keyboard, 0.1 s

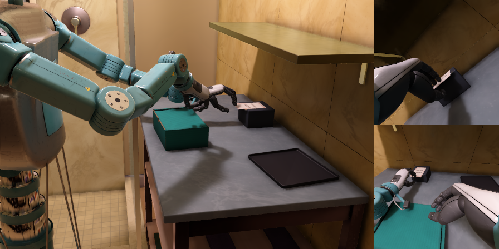R 22 379 1235, -22 75 62, 97 22 7, 12, tips 15 33 124, 21 60 125, 4 60 125. L 177 448 1450, 69 71 14, -69 71 -15, 24, tips 15 -28 124, 21 -66 125, 4 -68 125. Base. Camera 526, 0 34 94, 100 -1 0

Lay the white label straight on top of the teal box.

R> x1 L> d7 w1 x6 thumb 0 -5 -1 index 0 3 0 middle 0 2 0
